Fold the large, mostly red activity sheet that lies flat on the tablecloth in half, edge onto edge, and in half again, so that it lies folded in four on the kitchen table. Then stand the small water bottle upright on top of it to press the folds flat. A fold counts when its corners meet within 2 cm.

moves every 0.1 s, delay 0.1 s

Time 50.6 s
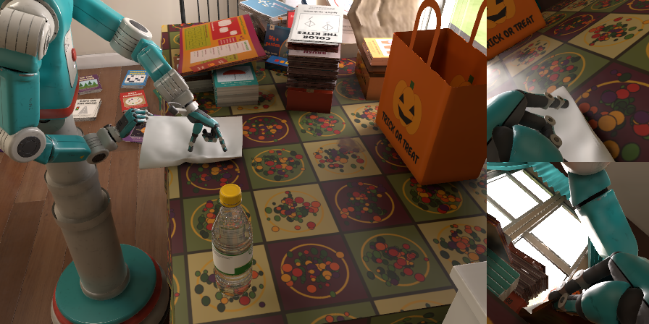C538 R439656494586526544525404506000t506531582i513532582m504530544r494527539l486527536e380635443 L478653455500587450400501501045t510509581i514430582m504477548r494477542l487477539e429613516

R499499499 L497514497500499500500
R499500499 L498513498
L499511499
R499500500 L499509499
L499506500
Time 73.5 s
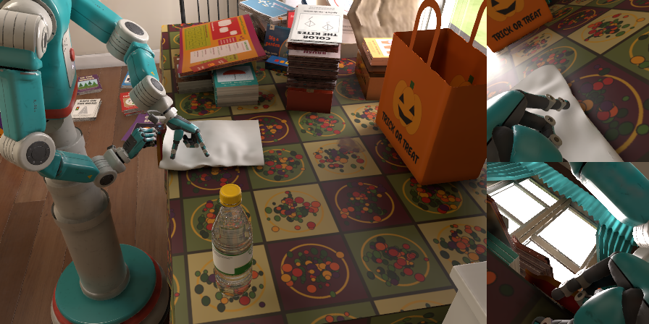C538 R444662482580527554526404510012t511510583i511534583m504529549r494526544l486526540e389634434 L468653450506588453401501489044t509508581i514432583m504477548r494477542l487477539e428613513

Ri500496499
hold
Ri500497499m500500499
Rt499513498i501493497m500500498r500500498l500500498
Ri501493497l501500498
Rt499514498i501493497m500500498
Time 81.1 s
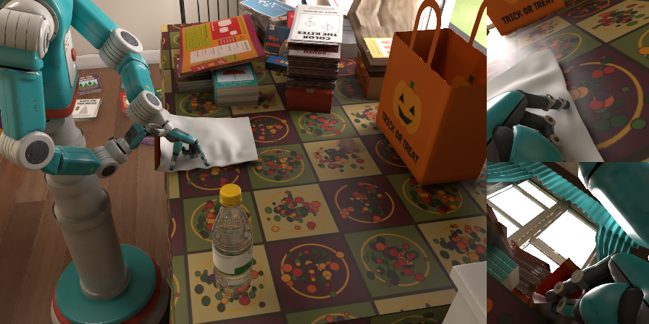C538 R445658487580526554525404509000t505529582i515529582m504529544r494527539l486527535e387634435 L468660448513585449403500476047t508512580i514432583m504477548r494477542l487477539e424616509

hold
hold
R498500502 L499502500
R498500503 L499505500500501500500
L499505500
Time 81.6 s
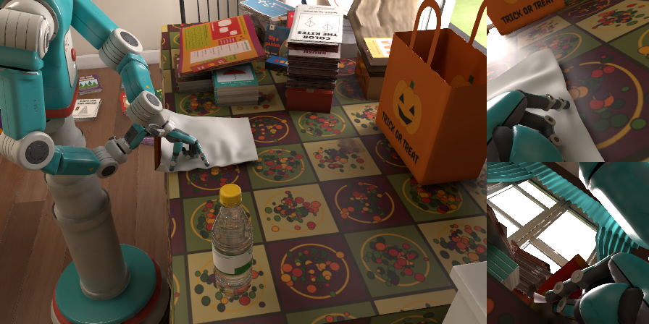C538 R445658487580526554525404509000t504529582i515529582m504529544r494527539l486527535e387634435 L468660448512585449403500477048t509512579i514432582m504477548r494477542l487477539e424616508

R499499503 L499504499
L499504499
L499503499500500499500
L499498499t499495502
L499492500
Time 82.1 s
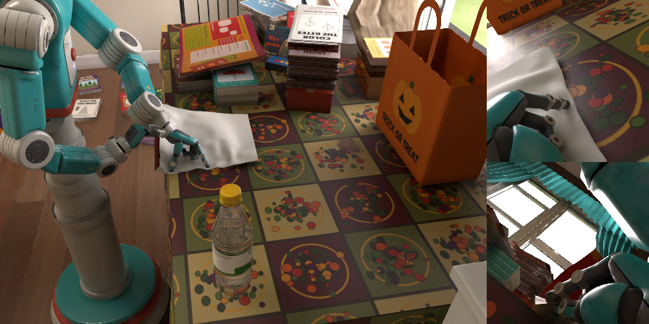C538 R445658487580526554525404509000t504530582i515528581m504529544r494527539l486527535e387634436 L468660448511585448403499478048t509512579i514432582m504477548r494477542l487477539e424616508

L499485500
Ri498495498 L501482502500501499500t500499501
L516486508501506500500
L530491514502511500500
L524495511501508500500
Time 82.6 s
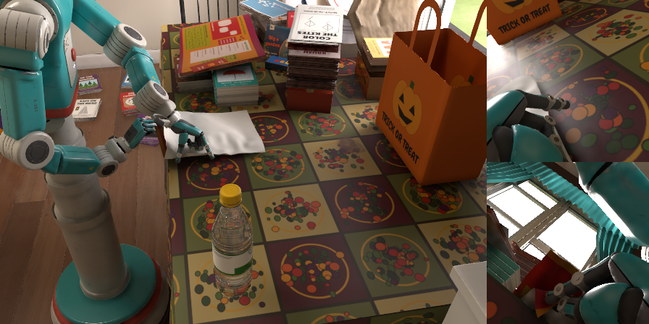C538 R445658488580526554525404510000t505531581i515528581m504529544r494527539l486527535e387634436 L475654450507586449401500486044t509508581i514432582m504477548r494477542l487477539e428613511

L508497505500503500500
Lt500499500
L498499501
hold
Lt500499501
Rt505507498 L498499501t500498501
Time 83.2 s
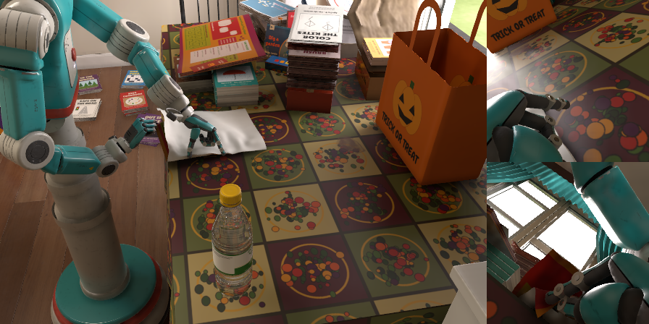C538 R445658487580526554525404510000t505531581i515528581m504529544r494527539l486527535e387634436 L477653451506586449401500488043t509508581i514432582m504477548r494477542l487477539e428611511

Rt505503499i497499499m500500501l500500501 L493495504502497500500t500499501
R499498501t504494501i496506501m500499503r500500502 L488492508505494500500t500502500
R499497501t504489501i496512502m500500502r500500503l500499504 L487494510505493501500
R499497500t507488501i498514502 L487498510505492501500
R499498500t507489500i497515501m500500503 L486500509505492501500
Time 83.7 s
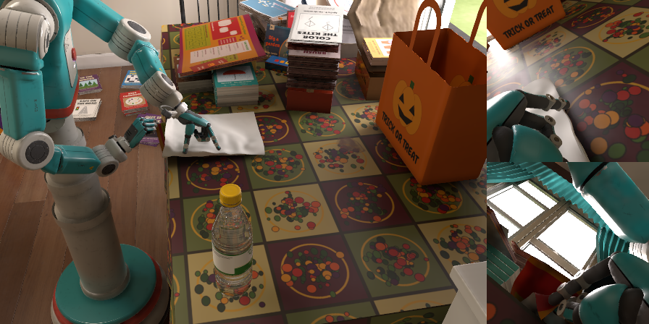C538 R445657488580526554525404510000t506525582i511535582m504529546r494527542l486526538e387634435 L473651454509589455402500480043t509508581i514432582m504477548r494477542l487477539e428613515

Rt503495500i499506500r500500501 L487500509505493501500t500499500
Rt500499500i499501500 L492500506
L496499503501499500500
L498499501t500498501
Ri500499500
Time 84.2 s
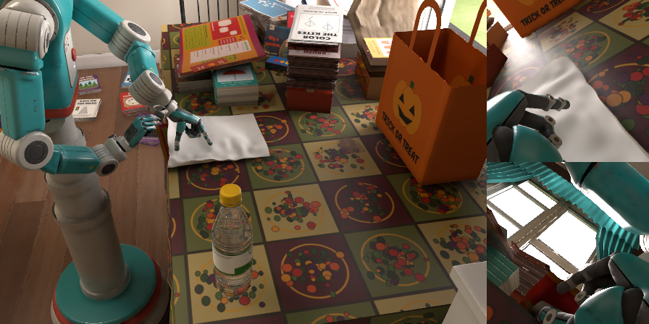C538 R445657487580526554525404510008t510518582i510543583m504529549r494527543l486526539e387634435 L469652457512591461404501472043t509507581i514432582m504477548r494477542l487477539e428614516

Lt500499501
Lt500502500
hold
L498499500
hold
hold
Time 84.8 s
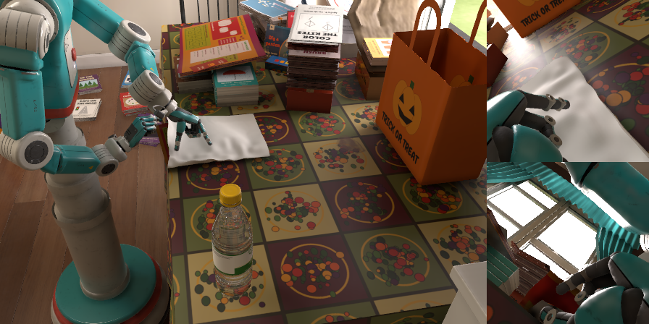C538 R445657487580526554525404510007t510519582i510543583m504529549r494527543l486526539e387634435 L469652457512591461404501473044t509508581i514432582m504477548r494477542l487477539e428614516

hold
R501498498 L498501497498502499500
R502497494 L496502493497503499500t500499500
R503497492 L495502491496504499500
R503497493 L496501491496504499500
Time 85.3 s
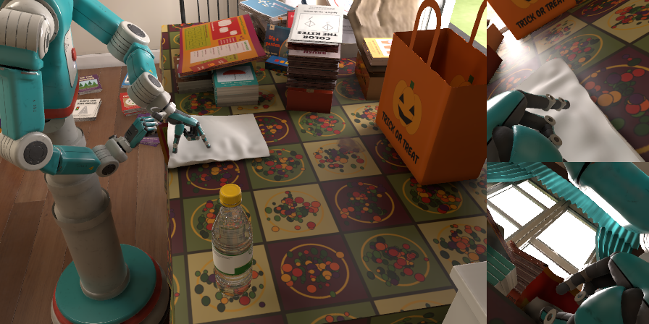C538 R446656485580526554525404510007t510519582i510543583m504529549r494527543l486526539e387634433 L468652454511590457403501476043t509507581i514432582m504477548r494477542l487477539e427615515

R502498496 L497501495497503499500t500499501
L498500499
hold
Lt500502500
Rt500505500i501494500r500499501
R499501501
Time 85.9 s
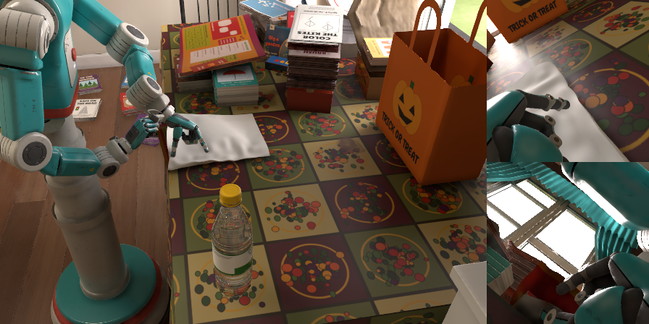C538 R447656484580526554525404510006t510520582i510542583m504529549r494527543l486526539e387633432 L468653453511588455402501479044t509508581i514432582m504477548r494477542l487477539e427615514

R499502501t500505500i501493500
R499502500t500505500i501494499
R499501500t500505500i501494499 Lt500499500
R499501501t500505500i501495498
R499501501t499506500
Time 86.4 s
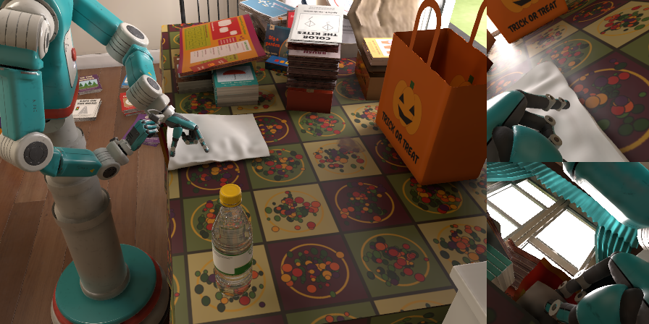C538 R447657484580526554525404509000t510526583i511534583m504529549r494526544l486526539e388634433 L468653453511588455402501479043t509508581i514432582m504477548r494477542l487477539e427615514

Rt499507499i500495498 Lt500498501
Ri500497499
Rt501507498 Lt500499501
Lt500502500
Rt502510497i501495498r500500499
Rt501512496i501493497m500500498r500500498l501500498
hold
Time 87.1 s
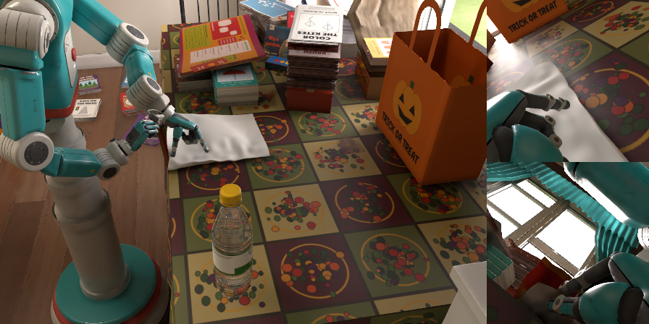C538 R447657484580526554525404510000t509528583i511535583m504529549r494526543l486526539e388634433 L468653453511588455402501479044t509508581i514432582m504477548r494477542l487477539e427615514

Rr500500498 L499500500
Rm500500498r500500498l500500498 L498506500500498500500
L498512499500496500500t500499500
Rm500500498 L498512499
R499500502m500500498r500501499l500501499 L499508500499498500500
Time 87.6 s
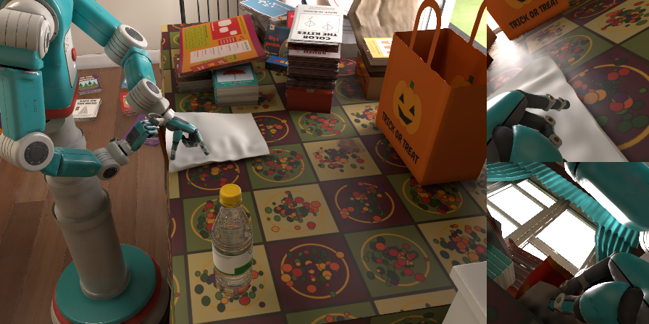C538 R447657484580526554525404510000t509529583i511535583m504529546r494526540l486526536e388634433 L468656452512589455403501475044t509508581i514432582m504477548r494477542l487477539e425616512

R498500504 L499505499498497500500t500498501
R498499505 L499503498498496499500
R498499505r500501499 L499503497498495499500t501498501e499498492
R498500506 L499502497497494499500t500501500
R498500506 L499501497497494499500
